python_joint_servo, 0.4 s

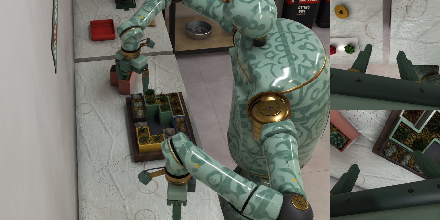R joints 115 39 -104 104 -111 99 -20, 499 -173 126, 0 1 -100, -79 61 1, 110. L joints 91 94 -66 128 143 -125 -104, 345 417 173, 0 0 -100, -5 -100 0, 51. Torso joints 256. Base. Camera 374 1191 1191, 0 -75 -66, -100 -1 0
right.servo_j([2.001, 0.683, -1.810, 1.818, -1.940, 1.724, -0.343])
right.gripper.move(0.110)
left.servo_j([1.591, 1.642, -1.156, 2.233, 2.493, -2.180, -1.821])
left.gripper.move(0.051)
torso.move(0.256)
base.move(0.000, 0.000, 0.000)

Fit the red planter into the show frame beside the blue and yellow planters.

right.servo_j([2.054, 0.819, -1.904, 1.680, -1.914, 1.724, -0.920])
left.servo_j([1.591, 1.642, -1.156, 2.232, 2.493, -2.181, -1.821])
